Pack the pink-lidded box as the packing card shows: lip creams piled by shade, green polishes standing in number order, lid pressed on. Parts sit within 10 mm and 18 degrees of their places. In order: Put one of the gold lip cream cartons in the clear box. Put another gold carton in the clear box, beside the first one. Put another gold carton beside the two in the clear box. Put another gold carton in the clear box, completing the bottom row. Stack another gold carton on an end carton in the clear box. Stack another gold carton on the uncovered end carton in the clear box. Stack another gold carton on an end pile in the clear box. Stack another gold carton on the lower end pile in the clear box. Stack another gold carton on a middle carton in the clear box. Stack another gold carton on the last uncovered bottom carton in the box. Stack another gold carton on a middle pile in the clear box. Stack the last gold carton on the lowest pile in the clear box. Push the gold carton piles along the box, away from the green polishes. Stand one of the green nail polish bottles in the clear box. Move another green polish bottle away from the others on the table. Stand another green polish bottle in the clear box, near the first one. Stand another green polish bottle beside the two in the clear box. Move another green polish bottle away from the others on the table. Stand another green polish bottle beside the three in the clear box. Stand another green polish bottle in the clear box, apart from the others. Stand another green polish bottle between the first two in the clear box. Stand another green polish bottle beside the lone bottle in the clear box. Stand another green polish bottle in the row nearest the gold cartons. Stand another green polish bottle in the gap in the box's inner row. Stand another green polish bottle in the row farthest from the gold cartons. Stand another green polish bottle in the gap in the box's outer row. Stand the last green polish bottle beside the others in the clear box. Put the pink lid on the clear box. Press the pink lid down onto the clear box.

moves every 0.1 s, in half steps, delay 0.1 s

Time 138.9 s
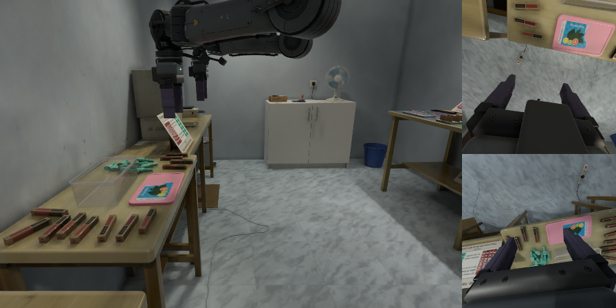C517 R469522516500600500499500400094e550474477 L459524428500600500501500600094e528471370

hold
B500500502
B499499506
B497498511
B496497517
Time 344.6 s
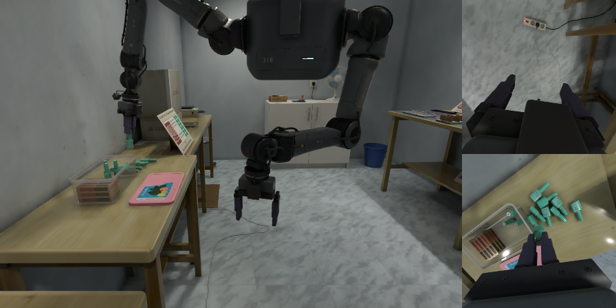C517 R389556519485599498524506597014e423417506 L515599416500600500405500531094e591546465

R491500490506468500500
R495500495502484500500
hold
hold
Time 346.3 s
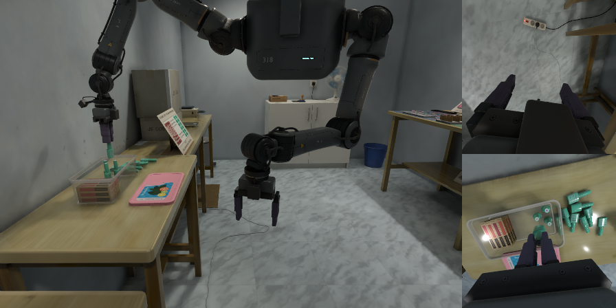C517 R378559494496600500500500600014e420422503 L515599416500600500405500531094e591546465

R500544500
R499554502
R500554500
R500550500e485542498
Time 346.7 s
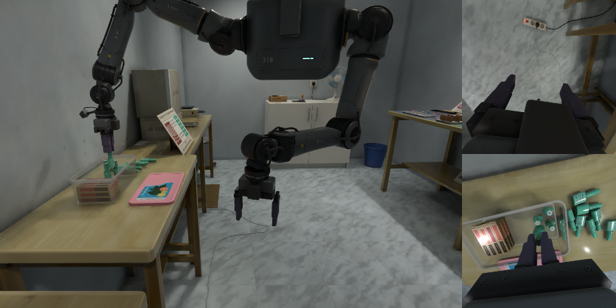C517 R378570494496600500500500600014e415431503 L515599416500600500405500531094e591546465

R500546500e487540497
R500540500e488536501
R500534500e490530501
R500530500
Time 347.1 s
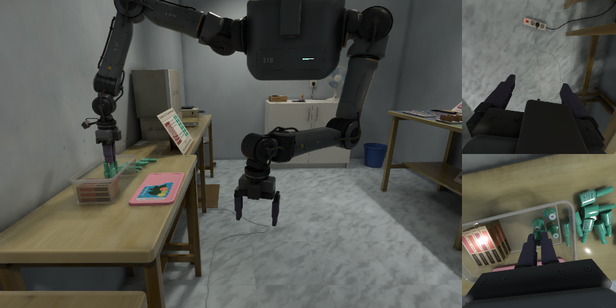C517 R378580494495600500500500600014e412440503 L515599416500600500405500531094e591547465

R500520500
R500512500e495512514
hold
hold
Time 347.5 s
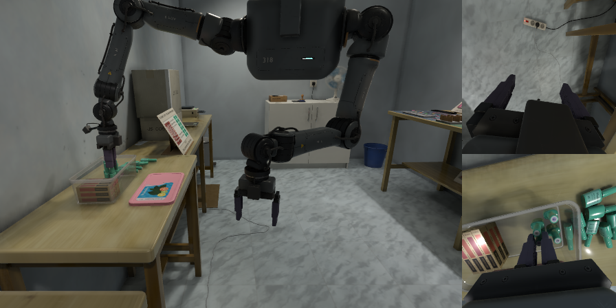C517 R378584494495600500500500600015e411444505 L514599416500600500405500531094e591546465

hold
R502502500500500498515
R502502500500500498506
hold
hold
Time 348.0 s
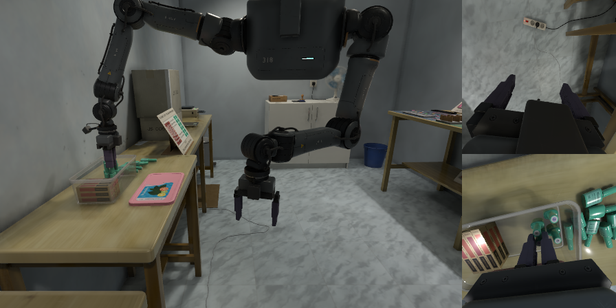C517 R378584494496600500500500600014e411444505 L514599416500600500405500531094e591546465

hold
hold
R498496500
R498478500
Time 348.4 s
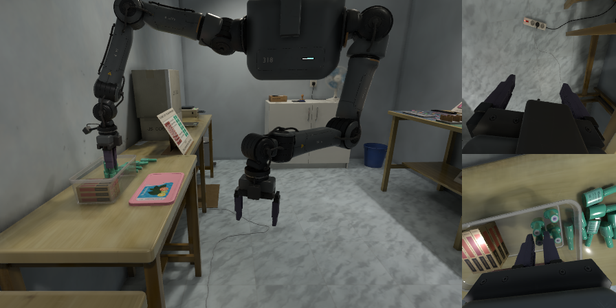C517 R378584494496600500500500600020e411444505 L515599416500600500405500531094e591546465

R500454502500502500500
R503428505500508502500
R507416513499522502500e529422509
R518442537495556505500e522440531
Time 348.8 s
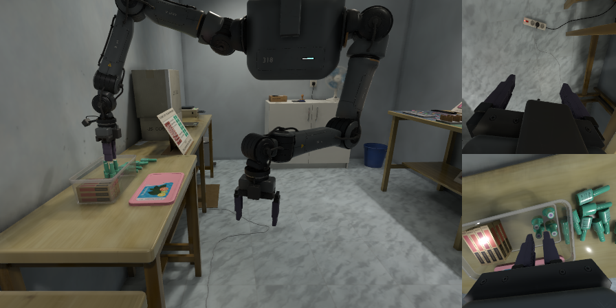C517 R378574494495600500502500600020e413435506 L515599416500600500405500531094e591546465

R530478561494588510500e512466555
R537500573490604511500e506484565
R537508571488606511500e505492561
R536510569485606512500e505496552
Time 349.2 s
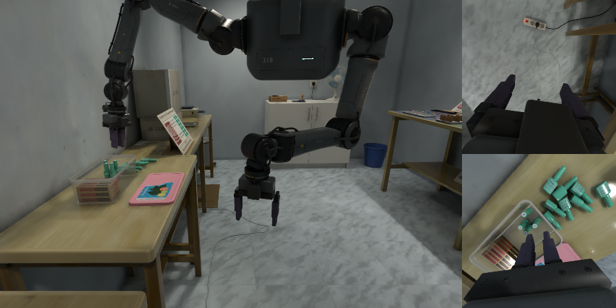C517 R384566506488599499557507582020e417426516 L515599416500600500405500531094e591546465

R536510567483604513500
R536510569480604511500
R534512570478604512500
R534516570474602513500e501512537
